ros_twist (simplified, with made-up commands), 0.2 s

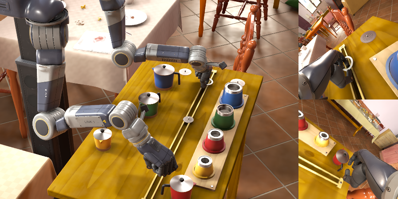R 483 -299 113, 0 0 -100, 100 0 0, 5, tips 18 32 106, 18 62 108, 7 43 74, -10 40 66, -21 39 60. L 450 377 9, 0 0 -100, 0 -100 0, 6, tips 17 -32 107, 18 -63 108, 6 -43 74, -10 -40 66, -21 -39 60. Base. Camera 825 -1300 1159, -29 76 -59, 93 36 0

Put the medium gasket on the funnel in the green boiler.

right_twist: {linear: {x: 0.000, y: 0.000, z: 0.000}, angular: {x: 0.00, y: 0.00, z: 0.00}}
right_gripper: {position: 0.005}
right_thumb: {thumb_x: 0.000, thumb_y: 0.000, thumb_z: 0.000}
right_index: {index_x: 0.000, index_y: 0.000, index_z: 0.000}
right_middle: {middle_x: 0.000, middle_y: 0.000, middle_z: 0.000}
right_ring: {ring_x: 0.000, ring_y: 0.000, ring_z: 0.000}
right_little: {little_x: 0.000, little_y: 0.000, little_z: 0.000}
left_twist: {linear: {x: 0.000, y: 0.002, z: -0.002}, angular: {x: 0.00, y: 0.00, z: 0.00}}
left_gripper: {position: 0.000}
left_thumb: {thumb_x: -0.002, thumb_y: -0.024, thumb_z: 0.000}
left_index: {index_x: 0.000, index_y: 0.025, index_z: 0.000}
left_middle: {middle_x: 0.000, middle_y: 0.000, middle_z: 0.000}
left_ring: {ring_x: 0.000, ring_y: 0.000, ring_z: 0.000}
left_little: {little_x: 0.000, little_y: 0.000, little_z: 0.000}
cmd_vel: {linear: {x: 0.000, y: 0.000}, angular: {z: 0.00}}
